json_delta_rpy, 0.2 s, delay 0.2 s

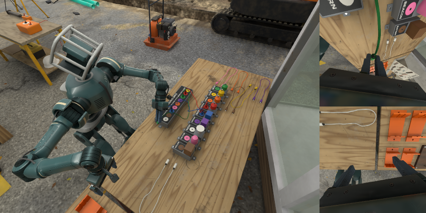R 399 -442 235, 0 0 -100, 0 -100 0, 110. L 486 -23 166, 7 -57 -82, 78 -48 41, 13. Base. Camera 732 -613 988, -25 63 -74, 95 32 -4

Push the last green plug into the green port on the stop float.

{"left": {"position": {"x": -10.1, "y": 52.3, "z": 18.1}, "rotation": {"roll": 7.5, "pitch": -8.7, "yaw": -2.9}, "grip": 0.00}}
